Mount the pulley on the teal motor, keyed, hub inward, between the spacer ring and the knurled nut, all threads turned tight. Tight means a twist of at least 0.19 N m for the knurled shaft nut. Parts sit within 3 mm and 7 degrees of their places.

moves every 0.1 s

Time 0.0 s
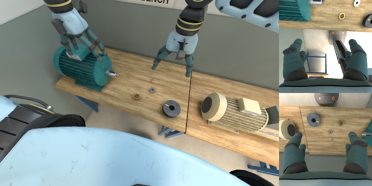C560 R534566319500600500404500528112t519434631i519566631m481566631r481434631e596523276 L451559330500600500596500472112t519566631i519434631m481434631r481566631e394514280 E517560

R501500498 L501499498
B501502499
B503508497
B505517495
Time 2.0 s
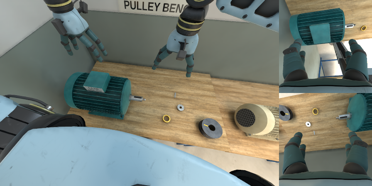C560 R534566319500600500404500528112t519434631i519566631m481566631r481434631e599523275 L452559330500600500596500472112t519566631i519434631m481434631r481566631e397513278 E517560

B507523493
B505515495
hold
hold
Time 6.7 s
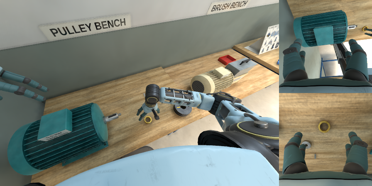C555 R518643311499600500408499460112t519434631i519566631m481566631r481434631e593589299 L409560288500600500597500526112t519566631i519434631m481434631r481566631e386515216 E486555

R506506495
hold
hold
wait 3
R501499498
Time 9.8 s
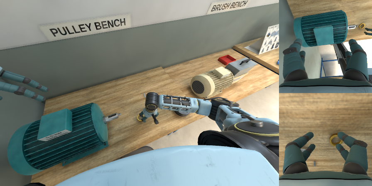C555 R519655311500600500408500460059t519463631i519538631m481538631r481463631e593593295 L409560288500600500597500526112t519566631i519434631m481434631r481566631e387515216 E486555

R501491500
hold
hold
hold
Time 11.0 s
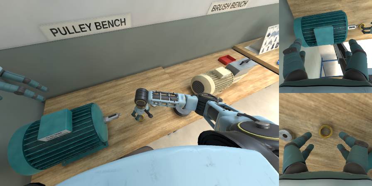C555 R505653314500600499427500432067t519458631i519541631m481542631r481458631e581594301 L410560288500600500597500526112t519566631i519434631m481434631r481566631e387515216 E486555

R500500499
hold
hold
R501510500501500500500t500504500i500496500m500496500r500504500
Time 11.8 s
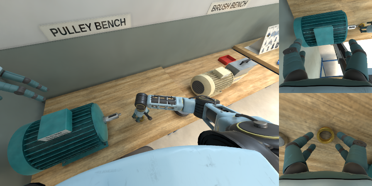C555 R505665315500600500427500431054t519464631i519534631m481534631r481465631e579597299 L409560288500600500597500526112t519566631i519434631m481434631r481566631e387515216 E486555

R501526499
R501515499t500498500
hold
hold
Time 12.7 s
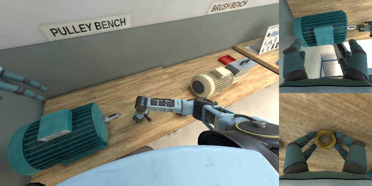C555 R505670314500600500427500431048t519468631i519532631m481532631r481468631e578599298 L409560288500600500597500526112t519566631i519434631m481434631r481566631e387515216 E486555

Ri500495500m500495500r500505500
Rt500504501i500496501m500496501r500505501
Rt500499500i500501500m500496500r500505500
Rt500502500i500497500r500503500
Rt500508498i500487497m500488497r500512497
Rt500515496i500478494m500480494r500520494
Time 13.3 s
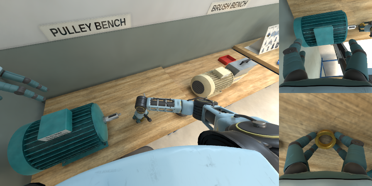C555 R505670315500600500427500431042t519471631i519529631m481528631r481472631e578599298 L409560288500600500597500526112t519566631i519434631m481434631r481566631e387515216 E486555

R501498499t500516496i500476493m500477493r500523493
R501488499r500522493
R501476499499500502500
R500465499496500509500
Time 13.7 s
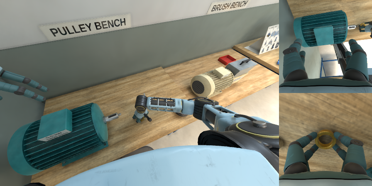C555 R505667314499600500427499431039t519473630i519528631m481527631r481473631e579598298 L409560288500600500597500526112t519566631i519434631m481434631r481566631e387515216 E486555

R499461499492501517500t499513496i500478493m500479493
R498464498488501525500
R497470498485502530500
R495476498484502533500
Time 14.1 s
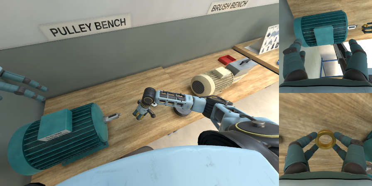C555 R504655313474596487430473434039t519473630i519528631m481527631r481473631e590594296 L409560288500600500597500526112t519566631i519434631m481434631r481566631e387515216 E486555

R492479499484502534500
R488483500485502534500
R484486501485502534500
R480490501485502534500
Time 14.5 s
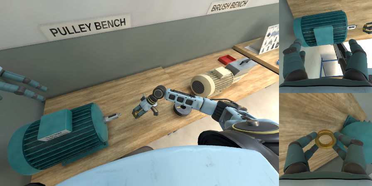C555 R499648313439574471448436444039t519472630i519528631m481527631r481473631e597593291 L409560288500600500597500526112t519566631i519434631m481434631r481566631e386515216 E486555

R478492501485502534500
R476493501484503534500
R476494501484503533500
R476494500485502532500
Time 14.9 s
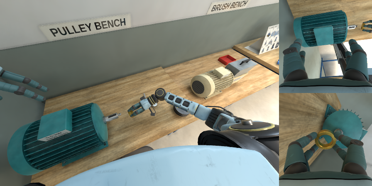C555 R490644313416537462478411461039t519472630i519528631m481527631r481473631e591602285 L409560288500600500597500526112t519566631i519434631m481434631r481566631e386515216 E486555

R478495500487502530500
R482495499490502524500
R487496499492502517500
R493497499496501509500
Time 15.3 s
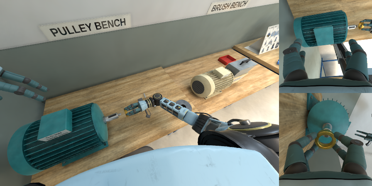C555 R483642313408504460507404475039t519472630i519528631m481527631r481473631e579609281 L410560288500600500597500526112t519566631i519434631m481434631r481566631e387515216 E486555

R497499499498500504500
hold
hold
R501499499
R499499498
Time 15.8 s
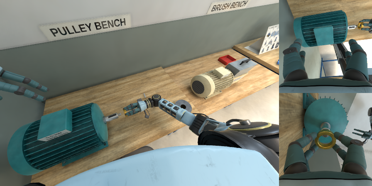C555 R482642313408500460510403476039t519472630i519528631m481527631r481473631e577610281 L409560288500600500597500526112t519566631i519434631m481434631r481566631e387515216 E486555

R490499495e496499502
R480499491e490501502
R475498489e487502502
R474498489
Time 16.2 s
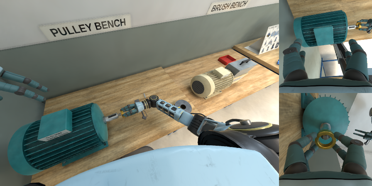C555 R476642311408500460510403476039t519472630i519528631m481527631r481473631e574611281 L409560288500600500597500526112t519566631i519434631m481434631r481566631e386515216 E486555

R477499489
R477499489
R475499488
R471499487
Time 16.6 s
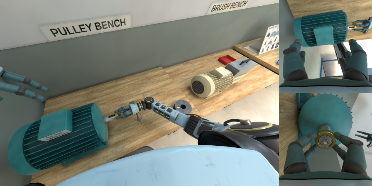C555 R468642307408500460510403476039t519472630i519527631m481527631r481473631e569612281 L409560288500600500597500526112t519566631i519434631m481434631r481566631e386516216 E486555

R469499486
R470499487500500500500
R475499489
R481498491
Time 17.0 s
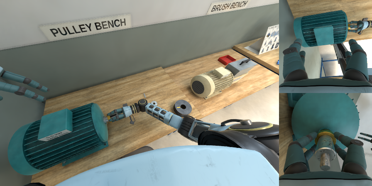C555 R457642303408500460510403476039t519472630i519528631m481527631r481473631e563613280 L409560288500600500597500526112t519566631i519434631m481434631r481566631e387515216 E486555

hold
R496499498
hold
hold
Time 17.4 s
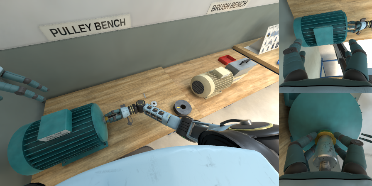C555 R454642302408500460510403476039t519472630i519527631m481526630r481473631e560613279 L409560288500600500597500526112t519566631i519434631m481434631r481566631e386515216 E486555

hold
Rt499513498i501478493m501480494r501521493
Rt499506500i501486497m501487498r501514497
Rt499494503i500504503m500506504r500495503
Rt499475504i500524504m500528504r500476504
Rt500464500i500533501m500536500r500467501
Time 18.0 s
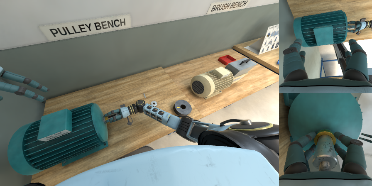C555 R454642302408500460510403476051t518465633i519532633m481532634r481468633e560613279 L409560288500600500597500526112t519566631i519434631m481434631r481566631e386515216 E486555

Ri500534498m500531498r500466498
Rm500521496
Rt500494498
hold
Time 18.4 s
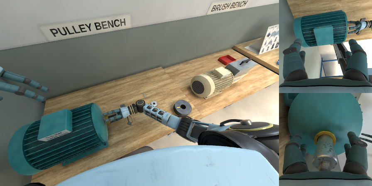C555 R454642302408500460510403476112t519435631i519564632m481564632r481436632e561613279 L409560288500600500597500526112t519566631i519434631m481434631r481566631e386516216 E486555

R502500499t500505499i500495499m500495499r500504499
R512499503t500512500i500489500m500489500r500511500e508498504
R524499508t500512500i500489500m500488500e517498505
R540499515t500512500i500489500m500489500r500510500e526496505
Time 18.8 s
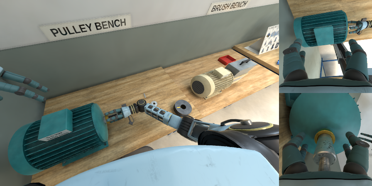C555 R458642303408500460510403476096t519444631i519557632m481556631r481443632e564613280 L410561288500600500597500526112t519566631i519434631m481434631r481566631e387516216 E486555

R552499520t500511500i500489500m500489500r500510500e531495504
R558498523500500499500t500512495i500489499m500489497r500510499
R559496525501500496500t500512489i500489494m500489492r500510497
R554491529503502486500t500517483i500489488m500487486r500510491
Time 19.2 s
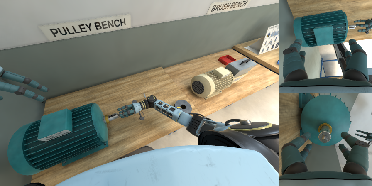C555 R476641311408502461508403476070t519459627i519545630m481544629r481454631e575610281 L409560288500600500597500526112t519566631i519434631m481434631r481566631e386515216 E486555

R548485533505505476500t500514484i500484482m500484483r500514484
R542484536507506468500t500511488i500486484m500487485r500515483e549463523
R537486539507507466500t500508493i500489488m500490489r500513486e538459529
R532492542507507465500t500509496i500491492m500491493r500509490
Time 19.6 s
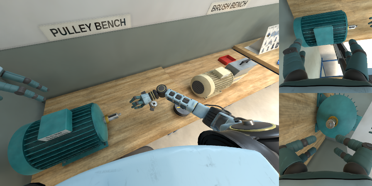C555 R491637324412536468474408469038t519474610i519528613m481528612r481470615e592599289 L409560288500600500597500526112t519566631i519434631m481434631r481566631e386516216 E486555

R527498545507507465500t500504499i500492496m500491497r500509494
R523505547507507464500t500505500i500492498m500497499r500509497
R521509549508507464500t500503500i500496499m500495499r500503498
R519512550508507463500t500501500m500499500r500503500
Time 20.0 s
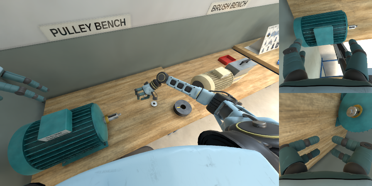C555 R500639340433572479436431466023t519481609i519520609m481521609r481479609e592589299 L409560288500600500597500526112t519566631i519434631m481434631r481566631e386515216 E486555

R519514550508507463500t500502499i500497498m500495498r500503498
R518519548508508463500t500501500i500498500m500498500r500503500
R519525544508508464500t500502499i500497499m500498499r500502499
R518535535508507466500t500504498i500495498m500496498r500504498
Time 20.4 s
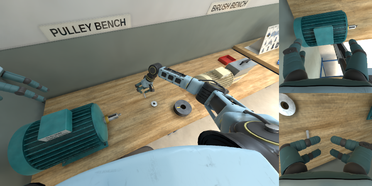C555 R507646358469595492411468468020t519482609i519518608m481518608r481481609e579583310 L410560288500600500597500526112t519566631i519434631m481434631r481566631e386516215 E486555

R517541524507506471500t500500501i500500501m500500501r500501500
R514540513505504478500t500499501i500501501r500500501
R510532505503502485500
R505520500502501492500
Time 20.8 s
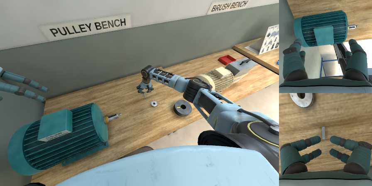C555 R513660366497600499404497472019t519483609i519517609m481518609r481482609e566584312 L410560288500600500597500526112t519566631i519434631m481434631r481566631e387516215 E486555

R502510498
R501503498
hold
hold
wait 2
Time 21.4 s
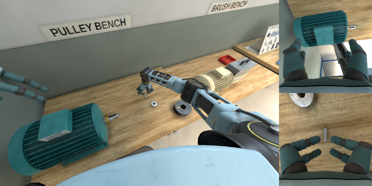C555 R514662366500600500404500473019t519482609i519518609m481518609r481482609e564584312 L410560288500600500597500526112t519566631i519434631m481434631r481566631e387516215 E486555

R501508499
R501518499
R501528500500499500500
R500531500
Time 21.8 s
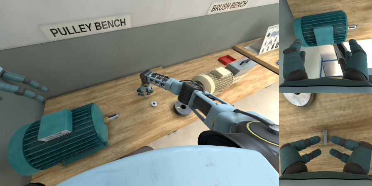C555 R514669366500600500404500472019t519482609i519518609m481518609r481482609e561586311 L410560288500600500597500526112t519566631i519434631m481434631r481566631e387516215 E486555

R500528500
R500521499
R501512499
hold
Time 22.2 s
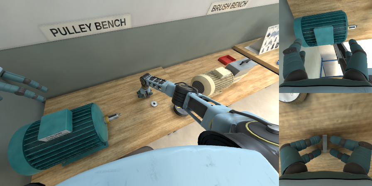C555 R514676366500600500404500472019t519482609i519518609m481518609r481482609e554588309 L410560288500600500597500526112t519566631i519434631m481434631r481566631e387516215 E486555

hold
hold
Rt500505500i500495500m500495500r500505500
hold
Rt500505500i500495500m500495500r500505500
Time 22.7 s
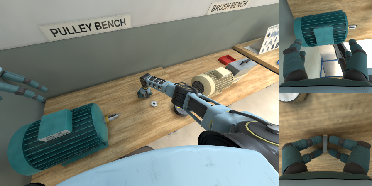C555 R514676366500600500404500472012t519486609i519514609m481514609r481485609e553588309 L410560288500600500597500526112t519566631i519434631m481434631r481566631e387516215 E486555

Rt500505500i500495500m500495500r500505500
Rt500505500i500495500m500495500r500505500
Rt500505500i500495500m500495500r500505500
Ri500497500m500495500r500505500
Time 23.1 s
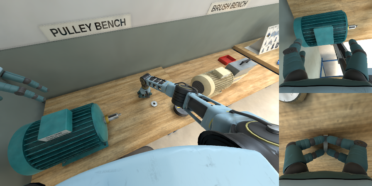C555 R514676366500600500404500472002t519491609i519510609m481510610r481490609e553588309 L410560288500600500597500526112t519566631i519434631m481434631r481566631e387516215 E486555

Rt500501499i500499499m500499499r500501499
Rt500501498i500497497m500497497r500503497
Rt500501498
Rt500502499i500496498m500496498r500503498
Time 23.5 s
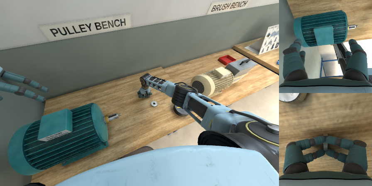C555 R513676366500600500404500472001t519492608i519509608m481508608r481491608e553588310 L410560288500600500597500526112t519566631i519434631m481434631r481566631e387516216 E486555

Rt500503499
Rm500496498r500504498
R501499499i500495497
R501498499t500504498m500495497r500505497
R501496499
R502495498
R502493498
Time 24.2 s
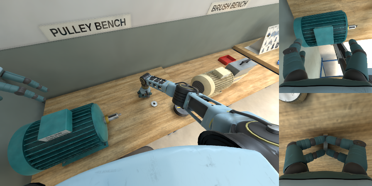C555 R513675366500600500404500472000t519492609i519509608m481508609r481492608e555588310 L410560288500600500597500526112t519566631i519434631m481434631r481566631e387516215 E486555

R502491498
R501488499
R501484499
R501477499
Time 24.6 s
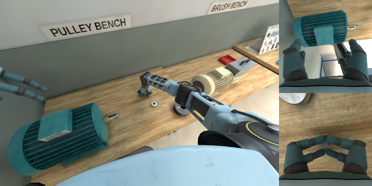C555 R514672366500600500404500472000t519492609i519509608m481508609r481492608e558587310 L410560288500600500597500526112t519566631i519434631m481434631r481566631e387516215 E486555

R500471498500499500500e516489507
R498466497500493500500
R495464494500486501500
R491458487500477501500
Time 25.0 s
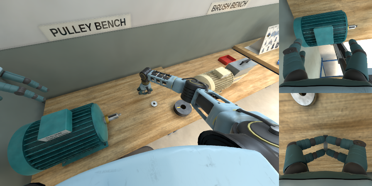C555 R513661365500600501406500465000t519492609i519509608m481508609r481492608e564583312 L410560288500600500597500526112t519566631i519434631m481434631r481566631e387516215 E486555

R486454480500470502500
R481455470500465502500
R477460461500464502500
R475468453500464502500
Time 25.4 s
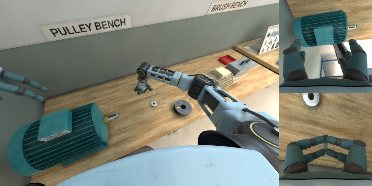C555 R507645356497600501426499432000t519492609i519509608m481508609r481492608e571579314 L410560288500600500597500526112t519566631i519434631m481434631r481566631e387516215 E486555

R473472449500464502500
R472476448500464501500
R471476447500465501500e494493504
R471477447500465502500
